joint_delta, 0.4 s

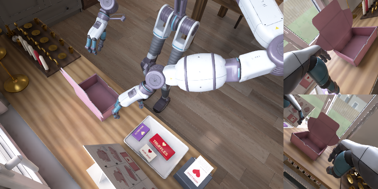R joints 93 55 -125 136 2 -69 104, 493 -147 914, 21 3 -98, 97 14 21, 18, tips 22 39 153, 30 78 154, 6 77 154. L joints 80 61 -98 111 41 -42 45, 624 240 878, 1 5 -100, -90 43 1, 103, tips 21 4 153, 30 -119 155, 6 -119 154. Torso joints 552. Camera 956 562 1720, -44 -34 -83, -68 73 6

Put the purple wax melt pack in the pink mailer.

R500500500500501500500500t500500500i500500500m500500499 L443518531477388409734500t500500500i500500500m500500500
